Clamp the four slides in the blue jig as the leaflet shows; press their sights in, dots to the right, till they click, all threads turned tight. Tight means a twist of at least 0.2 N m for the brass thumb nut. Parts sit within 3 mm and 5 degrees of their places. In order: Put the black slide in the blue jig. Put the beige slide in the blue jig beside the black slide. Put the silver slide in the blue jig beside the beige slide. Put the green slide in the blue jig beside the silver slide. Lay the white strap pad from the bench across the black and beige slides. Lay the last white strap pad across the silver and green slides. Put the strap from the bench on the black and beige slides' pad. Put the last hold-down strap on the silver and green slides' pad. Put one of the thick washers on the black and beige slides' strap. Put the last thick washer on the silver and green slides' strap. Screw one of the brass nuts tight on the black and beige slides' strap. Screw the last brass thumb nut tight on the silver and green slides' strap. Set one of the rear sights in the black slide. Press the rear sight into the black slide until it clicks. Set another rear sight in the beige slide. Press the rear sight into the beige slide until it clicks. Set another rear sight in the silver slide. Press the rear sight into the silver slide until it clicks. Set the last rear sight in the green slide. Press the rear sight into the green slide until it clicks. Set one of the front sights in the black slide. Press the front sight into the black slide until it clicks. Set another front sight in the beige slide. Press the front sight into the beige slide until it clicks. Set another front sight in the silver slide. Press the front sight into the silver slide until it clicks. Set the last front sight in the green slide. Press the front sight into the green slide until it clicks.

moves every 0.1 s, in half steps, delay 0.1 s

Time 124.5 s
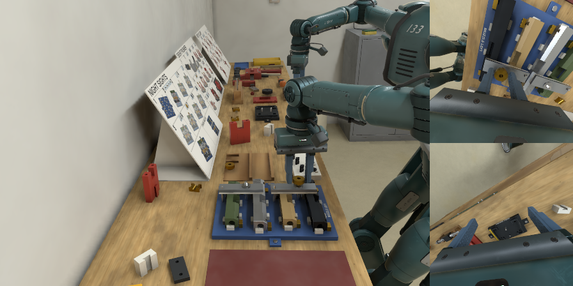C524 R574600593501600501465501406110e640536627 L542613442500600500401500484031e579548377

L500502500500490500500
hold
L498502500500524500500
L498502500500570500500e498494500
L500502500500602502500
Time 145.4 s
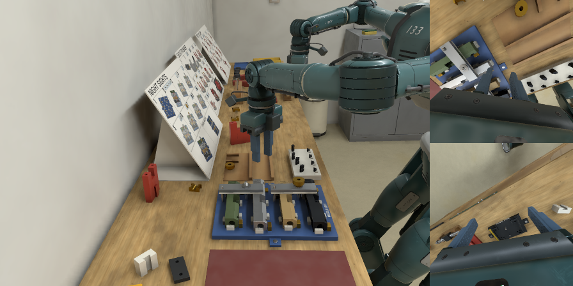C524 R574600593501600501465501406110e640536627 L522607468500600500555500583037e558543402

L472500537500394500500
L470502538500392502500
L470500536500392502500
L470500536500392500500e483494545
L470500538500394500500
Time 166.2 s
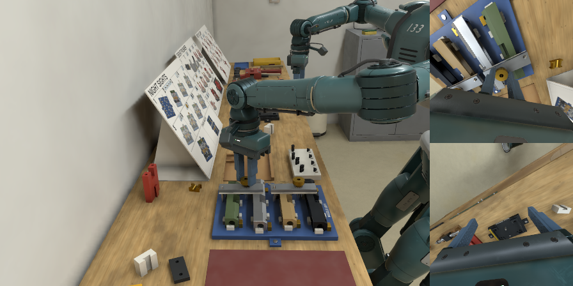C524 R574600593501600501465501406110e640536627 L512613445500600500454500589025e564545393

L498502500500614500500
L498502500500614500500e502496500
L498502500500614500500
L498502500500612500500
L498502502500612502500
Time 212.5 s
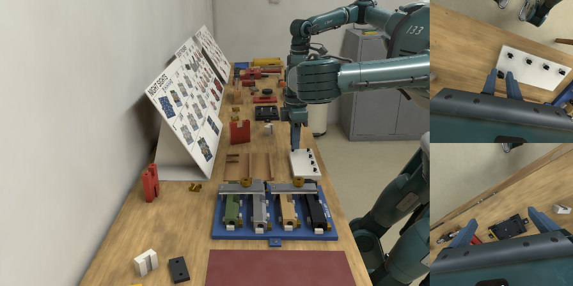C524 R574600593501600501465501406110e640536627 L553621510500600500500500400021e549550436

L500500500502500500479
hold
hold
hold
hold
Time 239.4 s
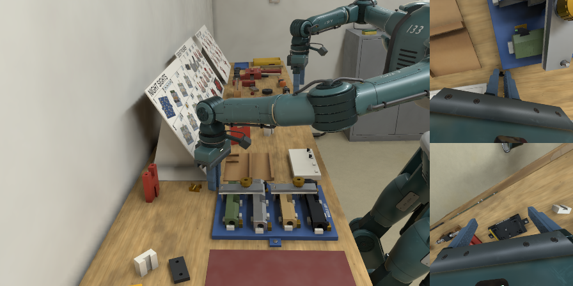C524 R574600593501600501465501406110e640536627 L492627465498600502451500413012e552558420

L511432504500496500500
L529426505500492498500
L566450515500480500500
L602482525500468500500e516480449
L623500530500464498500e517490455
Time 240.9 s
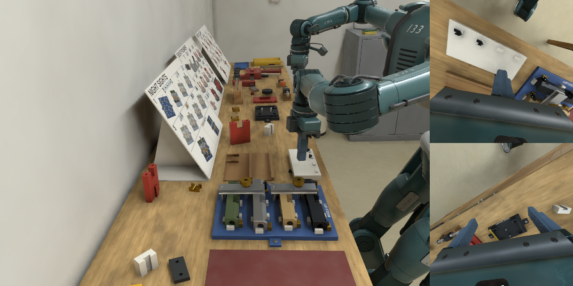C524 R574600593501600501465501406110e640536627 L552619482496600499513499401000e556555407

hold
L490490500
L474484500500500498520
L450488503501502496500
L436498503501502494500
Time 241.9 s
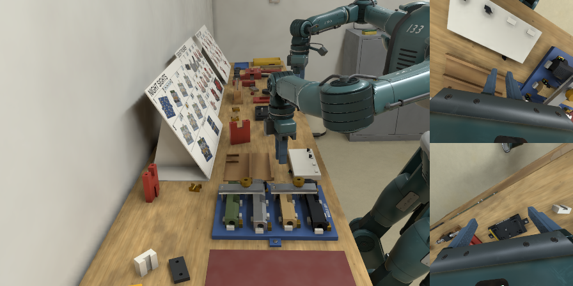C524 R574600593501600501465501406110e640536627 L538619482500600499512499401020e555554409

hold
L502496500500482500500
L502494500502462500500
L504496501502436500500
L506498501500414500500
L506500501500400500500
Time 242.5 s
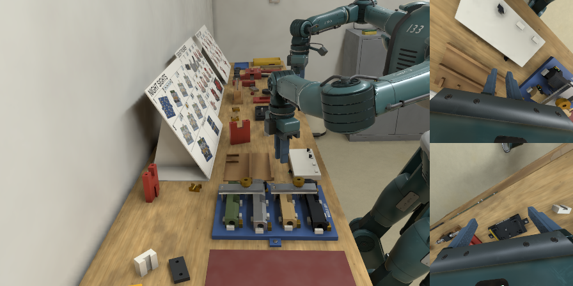C524 R574600593501600501465501406110e640536627 L539618482501600500554500416020e556555409

L506500501500394500500
L506500501500392500500
L506500501500392500500e500500500
L508500501500392500500
L508500501500392500500
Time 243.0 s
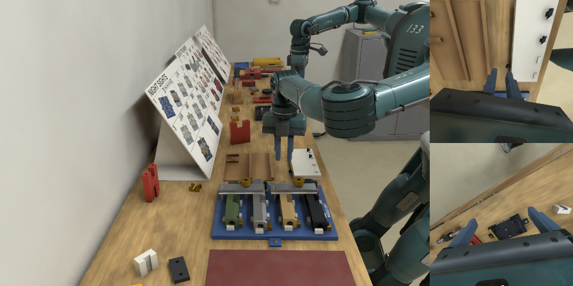C524 R574600593501600501465501406110e640536627 L541618482501600500599499489020e556557408

L506500501500392500500
L506500501500392500500
L507500503500392500500
L506502501500394500500
L506504501500402500500
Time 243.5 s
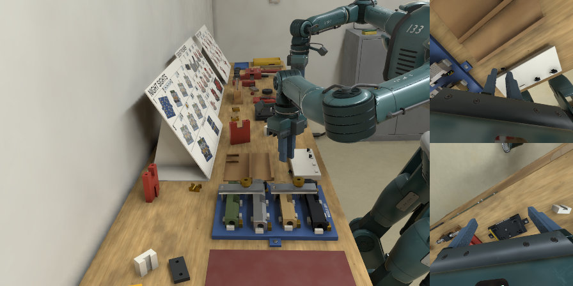C524 R574600593501600501465501406110e640536627 L542618482501600500563499577020e557560408

L506510501500416500500
L502524502500450500500
L502536502500480500500
L500526500
hold
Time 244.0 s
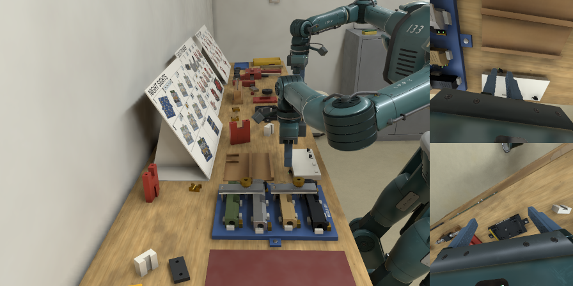C524 R574600593501600501465501406110e640536627 L544624483501600500518500598020e557564409

L500500500
hold
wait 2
L500510500
L500518498
L500522498
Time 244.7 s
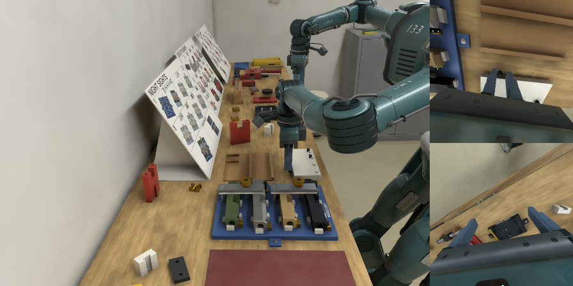C524 R574600593501600501465501406110e640536627 L544626482501600500518500598020e558565409

L500520500
hold
L500504500
hold
hold
L500500500500500500497
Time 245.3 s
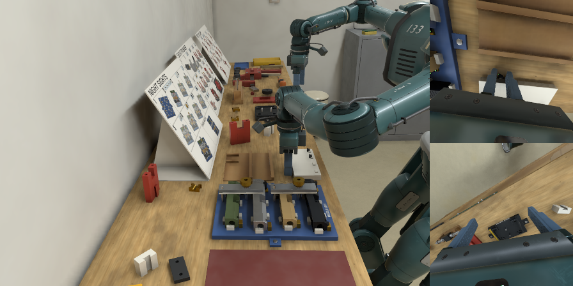C524 R574600593501600501465501406110e640536627 L543629482501600500518500598020e558566409

L500500500500500500496
hold
L500500500500500500497
hold
L500500500500500500497
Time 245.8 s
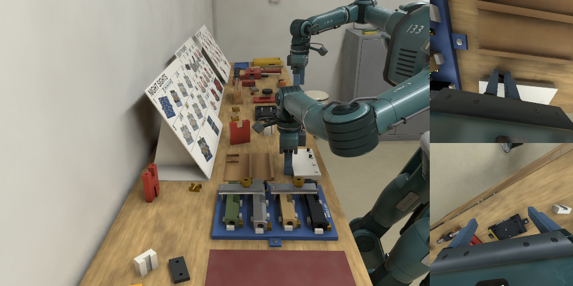C524 R574600593501600501465501406110e640536627 L543629482501600500518500598013e558566409

hold
hold
L500500500500500500496
L500500500500500500509
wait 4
L496500501500496500500
L490500502500490500500
L488500502500486500500
L488500502500486500500
L488500500500486500500
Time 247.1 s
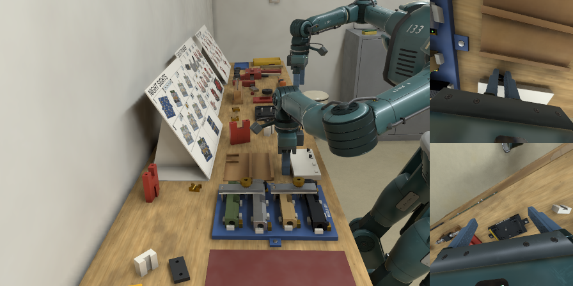C524 R574600593501600501465501406110e640536627 L541629483501600500508500600013e558566409

L488500500500486500500
L488500500500486500500
L490500502500488500500
L494500501
hold
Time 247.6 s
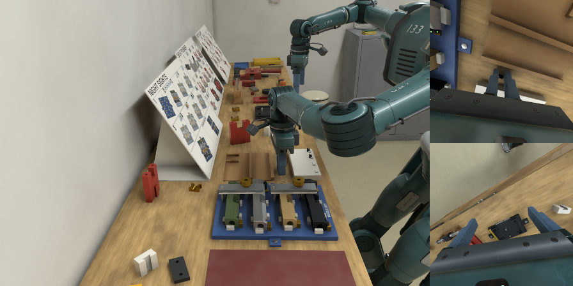C524 R574600593501600501465501406110e640536627 L539629483501600500499500600013e558566410

hold
L500478500500502502500e496482499
L498458500500510500500
L494466499500534500500
L492486499498558500500
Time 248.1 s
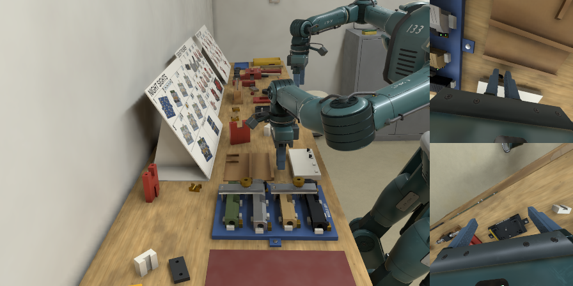C524 R574600593501600501465501406110e640536627 L538623483500600500510500599013e557562410

L490498500498570500500
L490500502500572498500
L490500502500570498500
L490500500500572500500
L488500500500572500500
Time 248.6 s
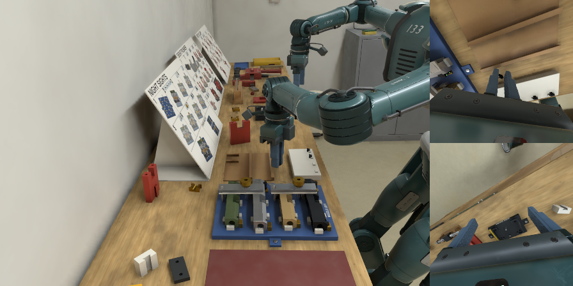C524 R574600593501600501465501406110e640536627 L535622483501600500569500572013e556561411

L488500500500572500500
L490500502500572500500
L492500501500570500500
L492504499500556498500
L494506499500540498500
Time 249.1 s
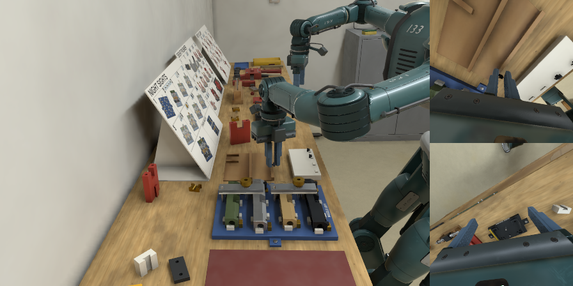C524 R574600593501600501465501406110e640536627 L533623483501600499598499519013e555559412

L496504501500522500500
hold
L500500500
L500500500500500500500
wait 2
L500506500
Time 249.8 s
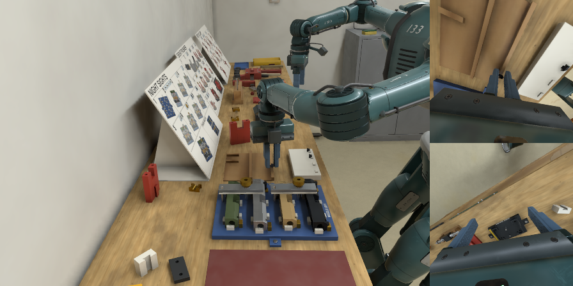C524 R574600593501600501465501406110e640536627 L532623483501600499600499509013e555559412

L500510500
L500512500
L500510500
L500506500
hold
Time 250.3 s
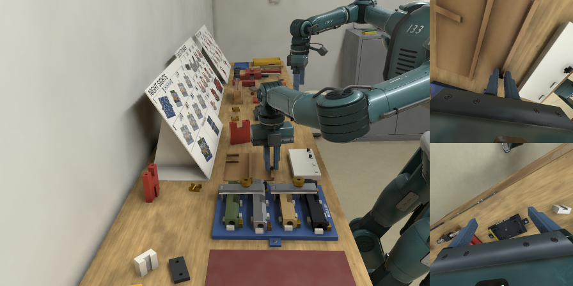C524 R574600593501600501465501406110e640536627 L532626483501600499600499509013e555561412

hold
hold
L500502500502500500510
L500502500502500500507
L500500500500500500500
hold
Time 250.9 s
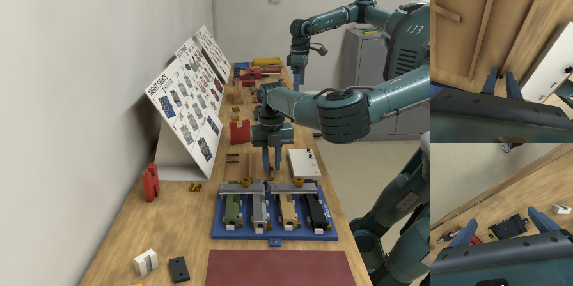C524 R574600593501600501465501406110e640536627 L532626483501600500600499509020e555561412

L500500500
hold
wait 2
L500486500496502501500
L500476500488506502500
L500482500470512505500
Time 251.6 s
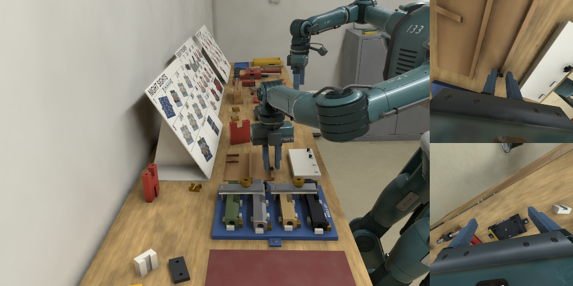C524 R574600593501600501465501406110e640536627 L532623483500600496600500507020e554559414

L500496500452520506500
L500502502442524506500
L500502502441524502500e483470613
L500500502449520501500e491468601
L500496500464514500500e497472578
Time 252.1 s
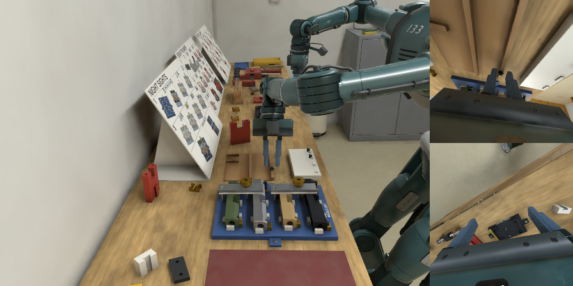C524 R574600594501600501465501406110e640536627 L532623484492587452599501486020e550553439

L502498500480508501500
hold
L500500500500500500500
hold
L500502500
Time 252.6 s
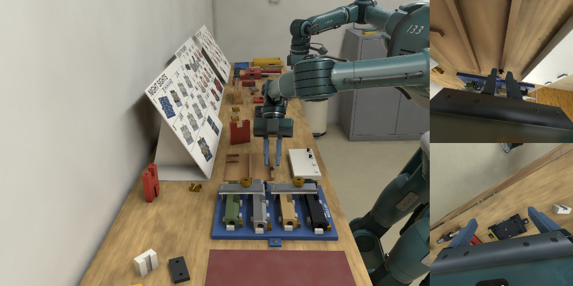C524 R574600593501600501465501406110e640536627 L533623484490583444599500483020e550551444

L498508498500502500500e500496502
L498514498500504498500e501494504
L500516500e501494504
L500514500502502500500e500492502
L500506500
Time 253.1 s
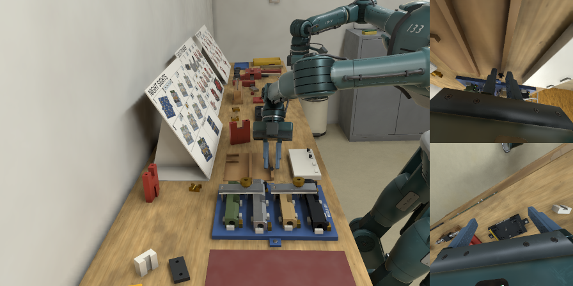C524 R574600594501600501465501406110e640535627 L532626483490583445598499481020e550550445

hold
hold
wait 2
L502500502
hold
hold
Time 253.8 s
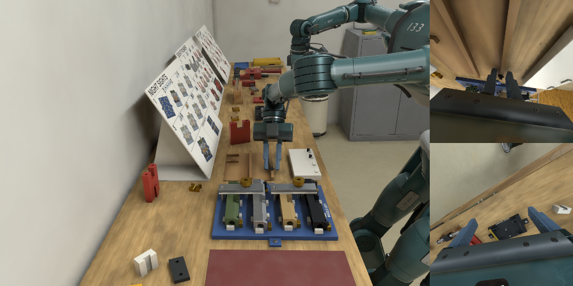C524 R574600593501600501465501406110e640535627 L533626483490583445598499480020e550550445

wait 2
L500500500500500500497
hold
L500500500500500500497
hold
L498500500500500500497
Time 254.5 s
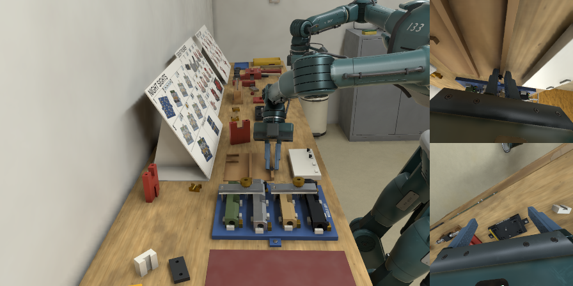C524 R574600593501600501465501406110e640535627 L533626483490583445598499480014e550550445

hold
L500500500500500500497
hold
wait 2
L500474498
L501446494500502498500
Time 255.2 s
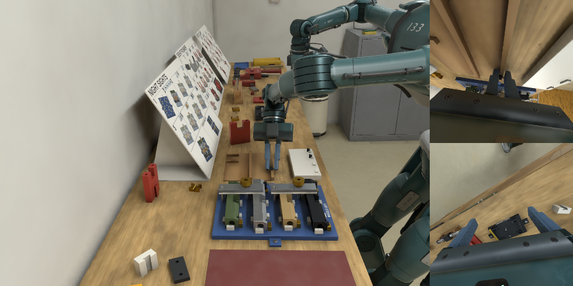C524 R574600593501600501465501406110e640535627 L533626483490583445598499480013e550549445

L502426475505512491500
L503422449511526482500e503424420
L506444414521546470500e515432365
L511474387528564461500e535468326
L515494372532574462500e562492307
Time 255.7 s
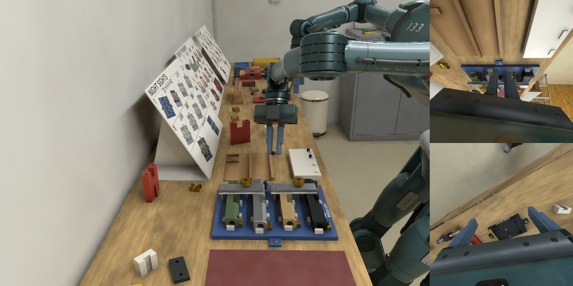C524 R574600594501600501465501406110e640535627 L534609466492592461585486449013e553535417

L515500372535576468500
L514502378534576474500
L510500383533574480500
L509502387532574486500
L508504391531572491500
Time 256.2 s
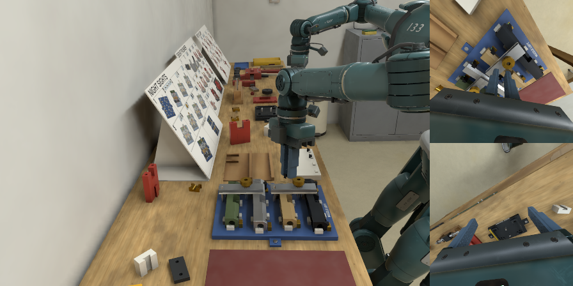C524 R574600593501600501465501406110e640535627 L536608436497600493535495407013e582540375

L506514406528562495500
L506526426522548498500
L504538455512530500500
L501546480504514501500
L499536496
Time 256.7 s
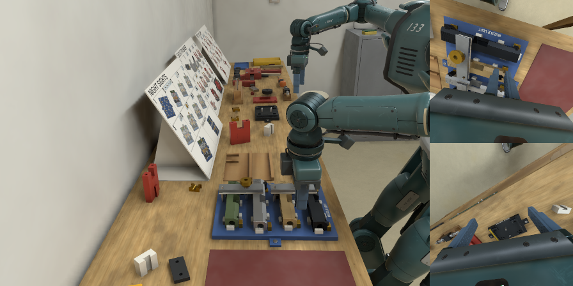C524 R574600593501600501465501406110e640535627 L538615416501599514493514401013e598545366

L500516500
hold
hold
L500500500500498498496
L500498500500498498504
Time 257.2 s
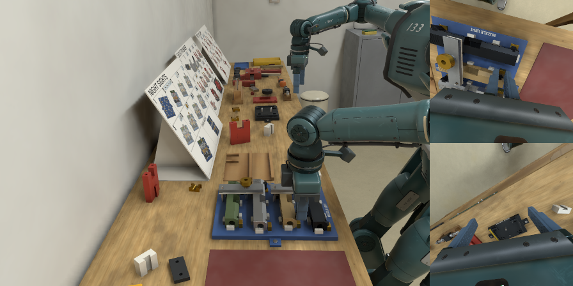C524 R574600593501600501465501406110e640535627 L538618416501599514492514401013e598545367

L500502500500500500500
L500504500
L499504496
L497502494
L497502496498500500500
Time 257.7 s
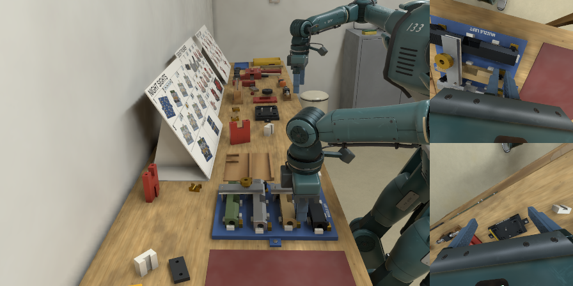C524 R574600593501600501465501406110e640535627 L538619416501599514492514401013e598545367

L497502496494500501500
L497502496488500500500
L497502496484500501500
L497502496484500503500
L498504498484500503500
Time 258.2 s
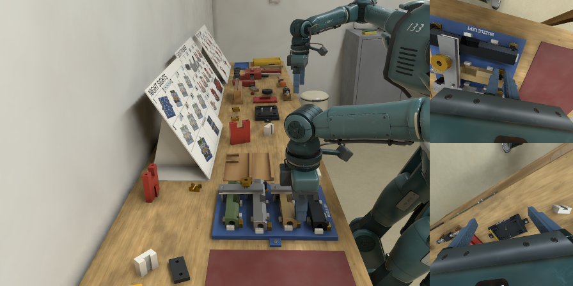C524 R574600594501600501465501406110e640535627 L538619416500600504492504400013e595545368

L498504500
L500506500
hold
L500502500
hold
hold
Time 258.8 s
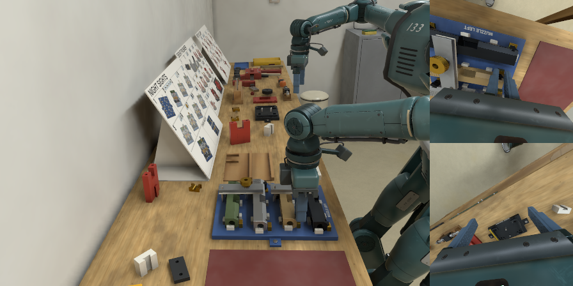C524 R574600593501600501465501406110e640535627 L538620416500600500492500400013e593545368

L500502500500500500510
L500502500500500500505
hold
hold
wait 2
L501498506
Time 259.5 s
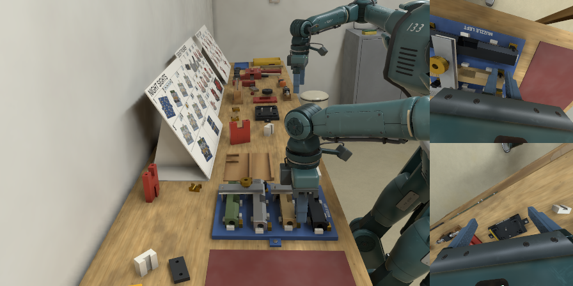C524 R574600593501600501465501406110e640535627 L538620416500600500492500400018e593545368

L505496517
L506498521500500498500
L505506517
L502512510
L499514504
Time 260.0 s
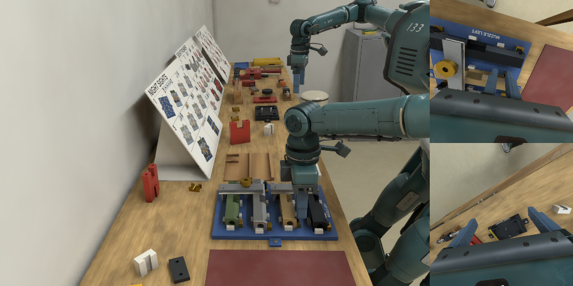C524 R574600593501600501465501406110e640535627 L539620420501600500492500400018e591545370

L498510500
hold
hold
L498512500
L498522500
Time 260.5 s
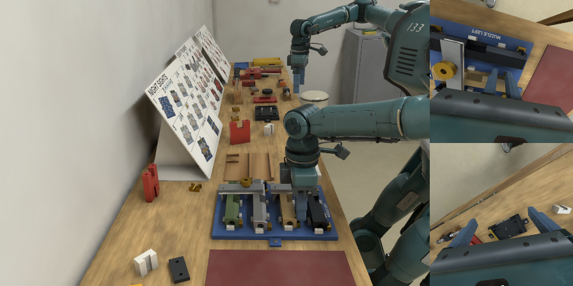C524 R574600594501600501465501406110e640535627 L539621420500600499492499400018e590545370

L498530500500500500500
L498536498
L500536498
hold
hold
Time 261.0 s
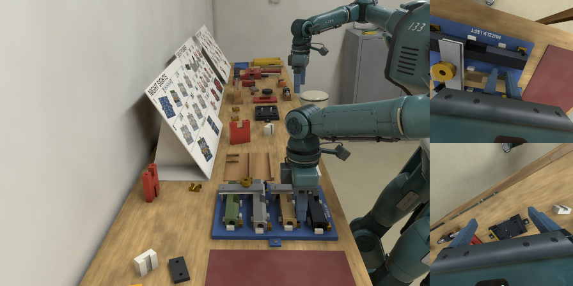C524 R574600594501600501465501406110e640535627 L539622420499600498493498400018e590545370

L500534498
L500520498
L498506500
L498502500
hold
hold
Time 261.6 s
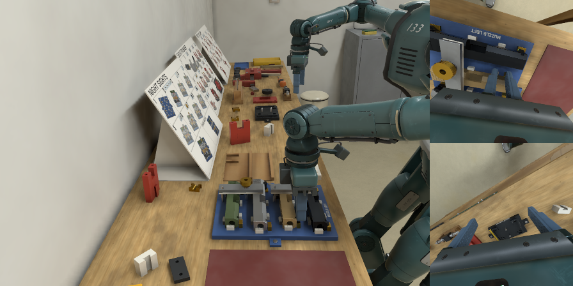C524 R574600594501600501465501406110e640535627 L539622420501600499492499400018e590545370

hold
L498482500
L501458504
L506436523e500484502
L517436550500500500503e485478509
L529458584
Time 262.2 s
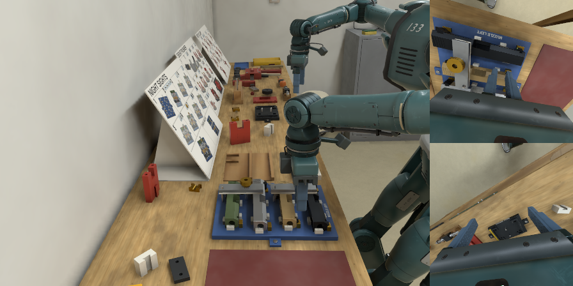C524 R574600593501600501465501406110e640535627 L540612424500600500492500400019e590542370

L537486609
L541500621
L541500623e418484569
L543500620e419482581
L541500621e421484593
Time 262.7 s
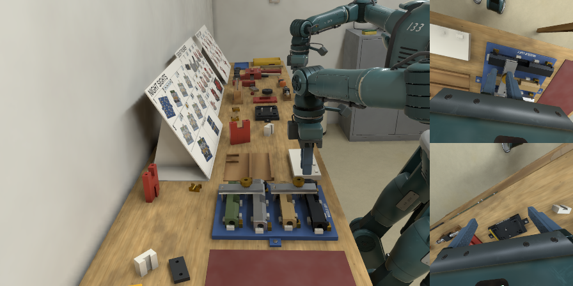C524 R574600593501600501465501406110e640535627 L550608457500600499492499400021e570538386

L539500623
L539500621
L538504615
L536510605
L526520583
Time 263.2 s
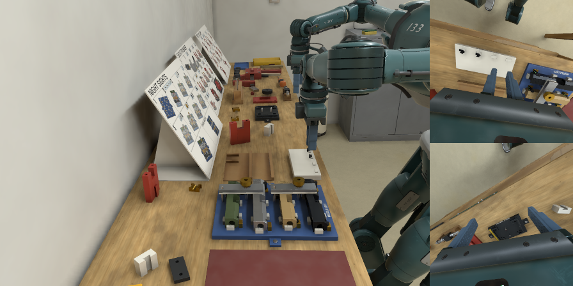C524 R574600593501600501465501406110e640535627 L560609486500600500492500400021e553538416

L518532558e483514566
L509540529
L501542508
L498526500
hold
